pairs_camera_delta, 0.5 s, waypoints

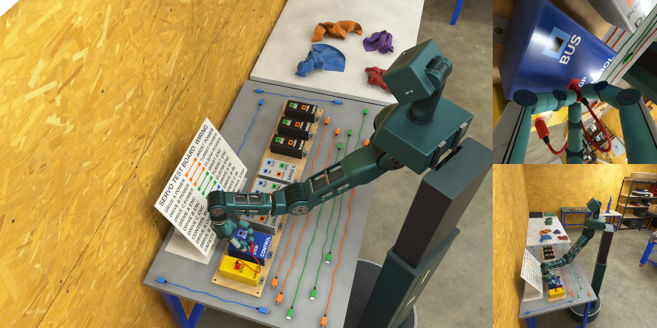R 1 285 1637, 63 63 46, 71 -22 -67, 12, tips 0 -7 145, 16 9 150, -15 9 150. Base. Camera 1556, -5 -62 -78

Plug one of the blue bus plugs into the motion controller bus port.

position x=-18 y=-24 z=-22 rotation rx=+0.0 ry=+0.0 rz=+0.1 grip=+14 thumb thumb_x=+0 thumb_y=-13 thumb_z=+7 index index_x=+3 index_y=+1 index_z=+2 middle middle_x=-3 middle_y=+2 middle_z=+2 | base forward=+0 left=+0 turn_left=+0.0
